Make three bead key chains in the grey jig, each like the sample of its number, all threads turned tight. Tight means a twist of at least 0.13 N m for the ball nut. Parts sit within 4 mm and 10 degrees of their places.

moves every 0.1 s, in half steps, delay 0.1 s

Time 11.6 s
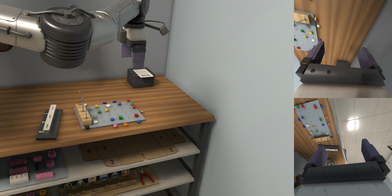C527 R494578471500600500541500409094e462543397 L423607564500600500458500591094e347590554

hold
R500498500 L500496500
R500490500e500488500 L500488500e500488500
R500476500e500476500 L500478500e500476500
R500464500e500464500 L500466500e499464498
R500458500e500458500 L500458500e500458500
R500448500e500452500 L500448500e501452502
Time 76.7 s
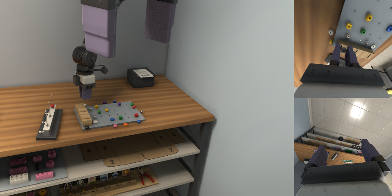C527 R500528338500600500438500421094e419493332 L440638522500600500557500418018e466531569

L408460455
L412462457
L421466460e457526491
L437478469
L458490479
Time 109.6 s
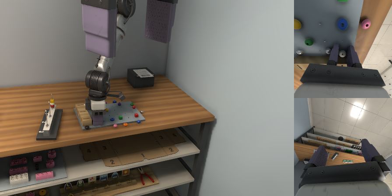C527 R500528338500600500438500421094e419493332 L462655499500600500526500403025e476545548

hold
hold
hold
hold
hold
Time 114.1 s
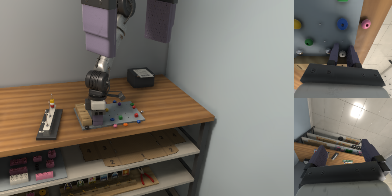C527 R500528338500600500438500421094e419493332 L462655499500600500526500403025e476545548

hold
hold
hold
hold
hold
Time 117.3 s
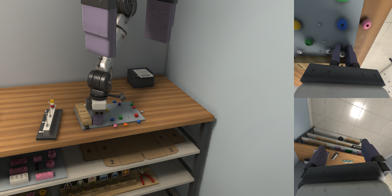C527 R500528338500600500438500421094e419493332 L462655499496600499525500403018e478544548

hold
hold
hold
L498502500498500504500
hold
hold
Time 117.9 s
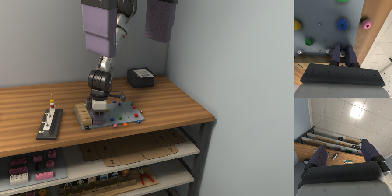C527 R500528338500600500438500421094e419493332 L462655499495600499525500403018e478544548

hold
hold
hold
L498502500498500504500
hold
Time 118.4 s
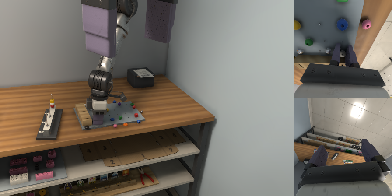C527 R500528338500600500438500421094e419493332 L462655499494600499525500403017e479544548

hold
hold
hold
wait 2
L498502500500500504500
hold
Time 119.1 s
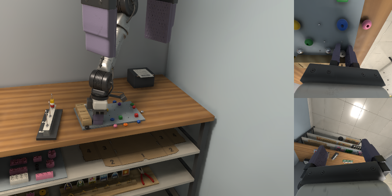C527 R500528338500600500438500421094e419493332 L462655499493600498526500403017e479544548

hold
hold
L498502500498500504500
hold
hold
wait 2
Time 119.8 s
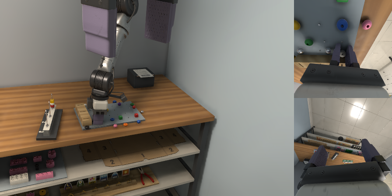C527 R500528338500600500438500421094e419493332 L462655499492600498526500403017e479544548

L498502500498500504500
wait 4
L498502500498500504500
hold
hold
L498502500498500504500
hold
hold
L498502500498500504500
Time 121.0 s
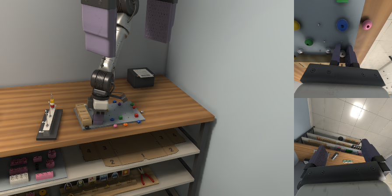C527 R500528338500600500438500421094e419493332 L462655499490600497526500403017e480543548

hold
hold
L498502500498500504500
L500504500498500506500
hold
hold
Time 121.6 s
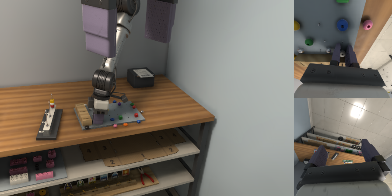C527 R500528338500600500438500421094e419493332 L462654499487599497525500403017e481543547

hold
hold
hold
L500504500500500502500
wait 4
L500504500500500502500
hold
hold
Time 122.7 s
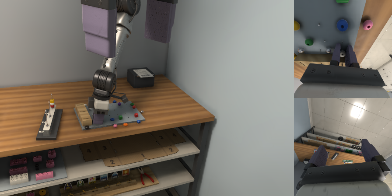C527 R500528338500600500438500421094e419493332 L462654499486599497525500403017e481543547

L500504500498500502500
hold
hold
hold
hold
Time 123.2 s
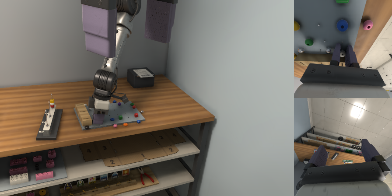C527 R500528338500600500438500421094e419493332 L462654499485599496525500403017e482542547

L500504500500500502500
hold
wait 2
L500504500500500502500
hold
hold
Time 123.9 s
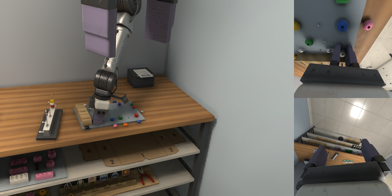C527 R500528338500600500438500421094e419493332 L462654499484599496525500403017e482542547

hold
L500504500500500502500
hold
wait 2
L500504500498500502500
hold
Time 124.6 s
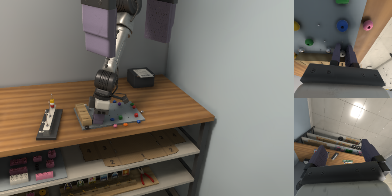C527 R500528338500600500438500421094e419493332 L462654499483598496525500403017e483542547

hold
hold
L500504500500500502500
hold
hold
hold
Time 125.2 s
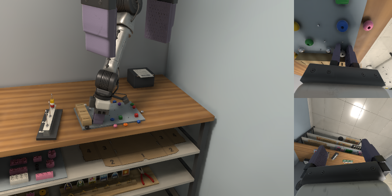C527 R500528338500600500438500421094e419493332 L462654499482598495525500403017e483542547

hold
L500504500500500502500
hold
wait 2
L500504500500500502500
hold
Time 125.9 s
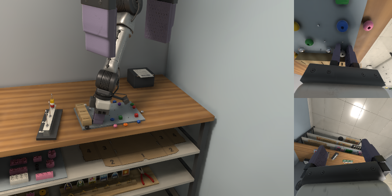C527 R500528338500600500438500421094e419493332 L462654499481598495526500403017e483542546

hold
hold
L500504500498500502500
hold
hold
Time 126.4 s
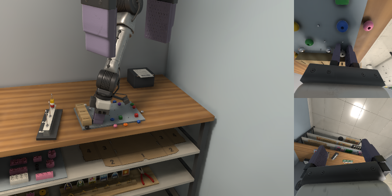C527 R500528338500600500438500421094e419493332 L462654499480598495526500403017e484542546

hold
hold
L500504500500500502500
hold
hold
hold
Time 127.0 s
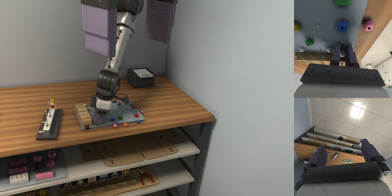C527 R500528338500600500438500421094e419493332 L462654499479598495526500403017e484541546

hold
L500504500500500502500
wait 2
L498476500
L492450503500500498500
L469438508501502492500
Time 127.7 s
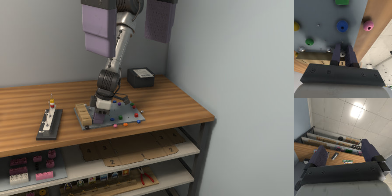C527 R500528338500600500438500421094e419493332 L462651499479598495525500403017e485539549

L441442515505502484500
L419452518506500477500
L413462521506498475500
L411468521506500473500
L411468519506500473500
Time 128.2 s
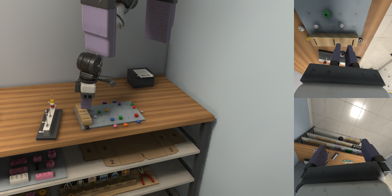C527 R500528338500600500438500421094e419493332 L445638504495600499525500403017e474538559

L411468519506500475500
L413468521506500475500
L419470520506500475500
L427472518506500477500
L445484512505500484500
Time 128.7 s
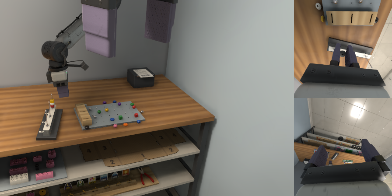C527 R500528338500600500438500421094e419493332 L423630509517598504525500403017e455542563

L463494509503500490500
L482500503
hold
L500502500
hold
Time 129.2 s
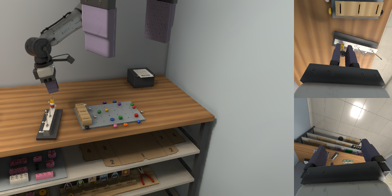C527 R500528338500600500438500421094e419493332 L417628510524597506525500403017e450543562

hold
hold
L500502500
L500506500
L500510500
L500510500
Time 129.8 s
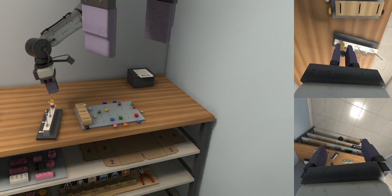C527 R500528338500600500438500421094e419493332 L417629510524597506525500403017e450543562

L500510500
L500510500
L500512500
L500512500
L500510500
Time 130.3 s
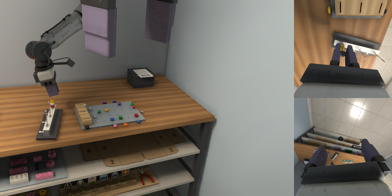C527 R500528338500600500438500421094e419493332 L416632510524597506525500403017e450544561

L500510500
L500512500
L500512500
L500510500
L500510500
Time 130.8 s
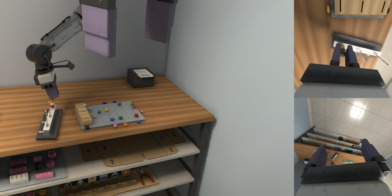C527 R500528338500600500438500421094e419493332 L417635510524597506525500403017e449545560

L500512500
L500512500
L500508500
hold
hold
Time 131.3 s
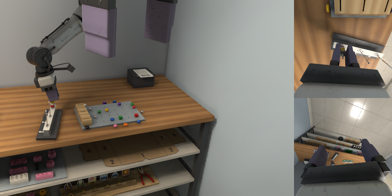C527 R500528338500600500438500421094e419493332 L417637510524597506525500403017e448546559

hold
L500500500500500500511
hold
hold
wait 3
L500484500
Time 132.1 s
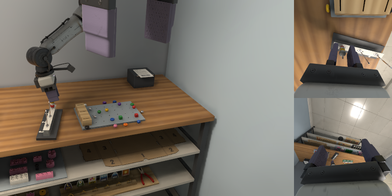C527 R500528338500600500438500421094e419493332 L417637510524597506525500403028e448546559

L500454500500502500500
L510442495500510500500
L525454486500522504500
L540478475498530506500
L544500470498536506500
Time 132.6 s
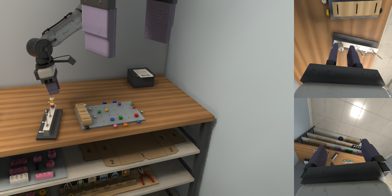C527 R500528338500600500438500421094e419493332 L420627508522597504515501401028e455542562

L542514471499538508500
L542518471501538508500
L542518473501536508500
L542518473501536508500
L540518473501536508500
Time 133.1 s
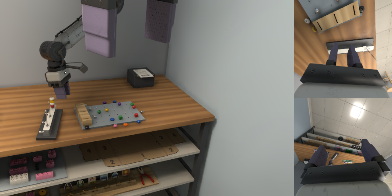C527 R500528338500600500438500421094e419493332 L430631501516599497483500402028e467543557

L542518473502536506500
L542518473502536506500
L540518473503538508500
L542518475505538508500
L542516475505536508500
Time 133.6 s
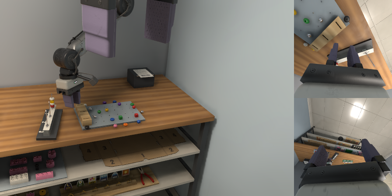C527 R500528338500600500438500421094e419493332 L441636494508600495451500413028e478543550

L542516473504536506500
L542516473504536506500
L538516473504536506500
L536516477504532506500
L531514482504528504500
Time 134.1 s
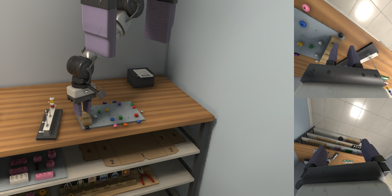C527 R500528338500600500438500421094e419493332 L451639488502600498428500431028e485543542

L525510486504520502500
L515506491502512502500
hold
L500500500500502500500
hold
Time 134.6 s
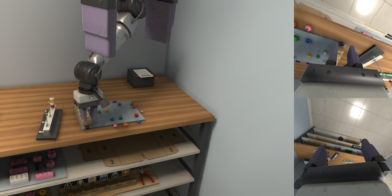C527 R500528338500600500438500421094e419493332 L456642484500600500418500443028e490543537

hold
L500500500
L500502500
L498514502500508500500
L496530504500518500500
L494540506500522500500
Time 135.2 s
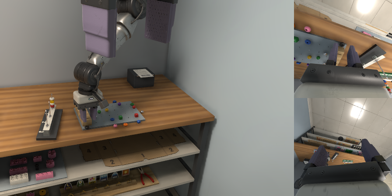C527 R500528338500600500438500421094e419493332 L456645485500600500414500448028e489544536

L494544506500522500500
L496542504500516500500
L500536500500508500500
L500520500
hold
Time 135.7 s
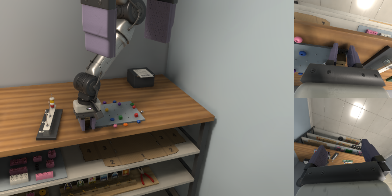C527 R500528338500600500438500421094e419493332 L455654485500600500409500458028e487548531

L500500502
hold
L500500500500500500472
hold
hold
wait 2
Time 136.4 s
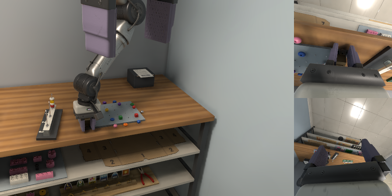C527 R500528338500600500438500421094e419493332 L455654486500600500409500458020e487548531

hold
hold
hold
L500496500
L500472500
L494444500500498500500
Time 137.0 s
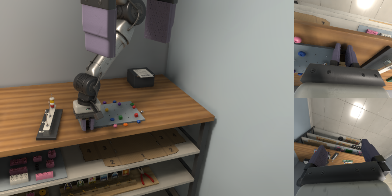C527 R500528338500600500438500421094e419493332 L455652486500600500409500458018e488547532

L472428504500488500500
L446428508500478500500
L423440510500470500500
L415454513500464500500
L411462511500462500500
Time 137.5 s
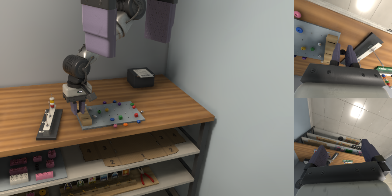C527 R500528338500600500438500421094e419493332 L441636488500600500419500441018e484545541

L411464511500464500500
L417466513500466500500
L427470512500468500500
L442480509500476500500
L460492505500484500500
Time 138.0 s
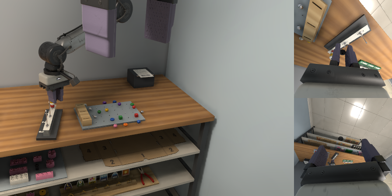C527 R500528338500600500438500421094e419493332 L421628491500600500439500421018e471549546

L480498502500492500500
L494500500
hold
hold
L500502500
L500506500
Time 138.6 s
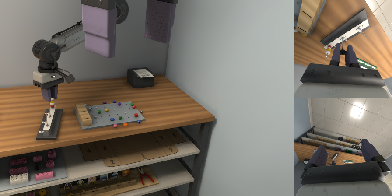C527 R500528338500600500438500421094e419493332 L419628491500600500442500418018e469549547

L500510500
L500512500
L500510500
L500508500
L500508500
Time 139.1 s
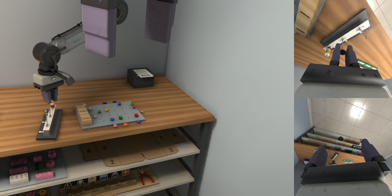C527 R500528338500600500438500421094e419493332 L419630491500600500442500419018e469550546

L500510500
L500508500
hold
hold
hold
L500518500
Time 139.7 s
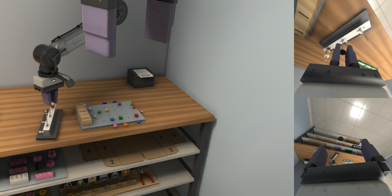C527 R500528338500600500438500421094e419493332 L419632491500600500442500419018e468550546

L500538500
L500548500
L500548498
L500544500
L500540500
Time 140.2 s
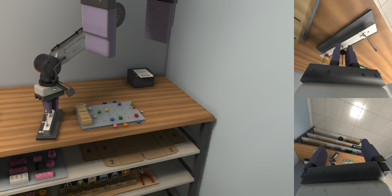C527 R500528338500600500438500421094e419493332 L419643491500600500442500419018e466553542

L500524500
hold
hold
hold
L500500500500500500511
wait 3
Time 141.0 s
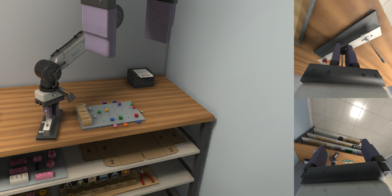C527 R500528338500600500438500421094e419493332 L419646491500600500442500419018e465554541

hold
hold
L502496502
L514480501500502500500
L530466502500504500500
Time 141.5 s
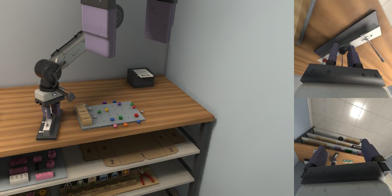C527 R500528338500600500438500421094e419493332 L420644491500600500442500419029e466553541

L562470503500510500500
L589486503500514500500
L602496502500516500500
L602498502500516500500
L601496504500516500500
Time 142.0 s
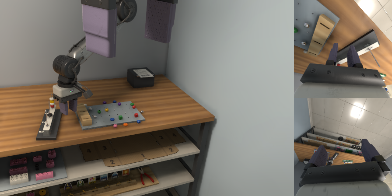C527 R500528338500600500438500421094e419493332 L441640492500600500433500426029e481545543

L603496504500516500500
L603496504500516500500
L601498504500514500500
L601496504500514500500
L598496502500516500500
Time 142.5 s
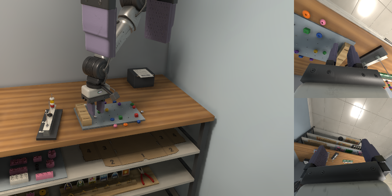C527 R500528338500600500438500421094e419493332 L467639493500600500423500436029e495535543

L592500503500514500500
L576508502500512500500
L548520502500508500500
L520528500
L502522500
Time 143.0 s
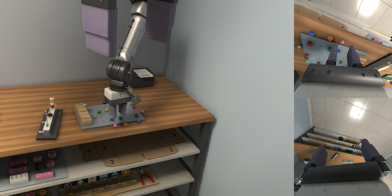C527 R500528338500600500438500421094e419493332 L483642493500600500418500443029e500532540

hold
hold
hold
L500530500
L500558500
